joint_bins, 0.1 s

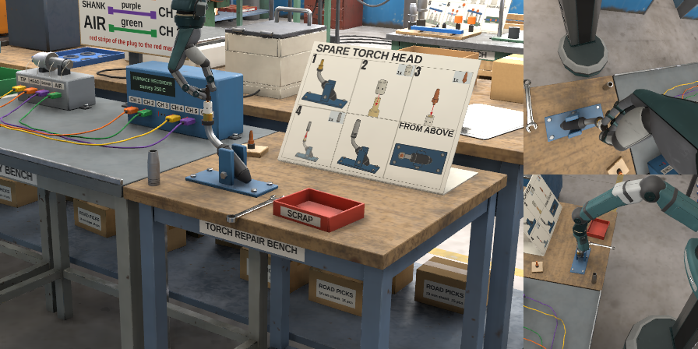R joints 19 59 77 44 -132, 610 -228 200, 24 -55 -80, -31 73 -60, 4, tips 15 35 124, 24 60 125, 6 49 123. Torso joints 835. Base. Camera -988 -1070 582, 87 39 -30, 41 -91 1

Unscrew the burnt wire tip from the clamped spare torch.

130 125 134 125 86 0 128 128 128 128 128 128 128 128 128 128 128 128 128
